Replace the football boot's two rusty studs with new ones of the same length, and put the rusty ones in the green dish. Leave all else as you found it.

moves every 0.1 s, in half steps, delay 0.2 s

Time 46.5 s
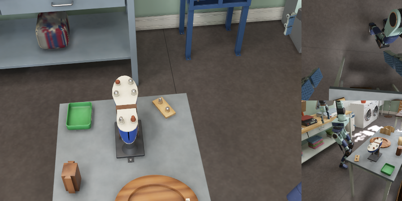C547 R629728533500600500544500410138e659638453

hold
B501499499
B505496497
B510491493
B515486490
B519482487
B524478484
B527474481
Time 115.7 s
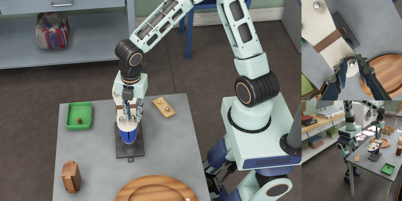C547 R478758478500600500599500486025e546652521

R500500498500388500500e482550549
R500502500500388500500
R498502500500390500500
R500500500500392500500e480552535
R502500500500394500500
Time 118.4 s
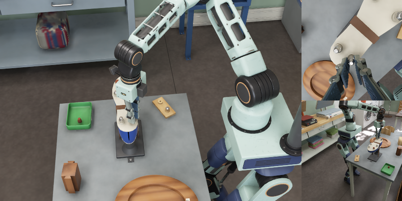C547 R478758477500600499557501582015e541667536

R500500508502614500500
R500500508502612500500
R500500508502614500500
R502500508502612500500e514462445
R502500508502612498500e512468447
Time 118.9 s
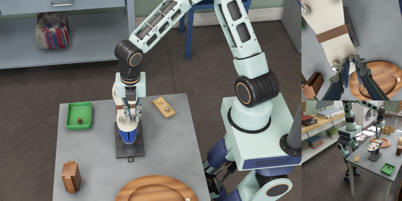C547 R478758477500600499600500491015e546654523

R502500508502612498500e510470446
R502500506502612498500e510474448
R504500506502614500500
R504500506502614500500
R504500506500614498500e504484462
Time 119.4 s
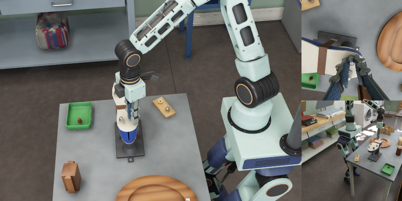C547 R477758477500600499543499410015e548645508

R504500504500614498500
R504500504500614498500
R504500502502612500500e505494472
R502500502500614500500
R502498502500614500500
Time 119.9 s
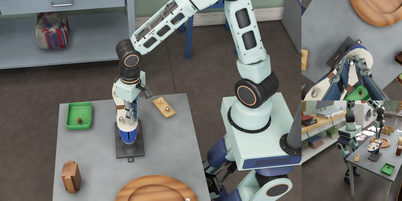C547 R478758478500600499443499418015e550641497

R502498502500610500500
R502498500500600500500
R500498500500586500500
R500498500500550500500
hold
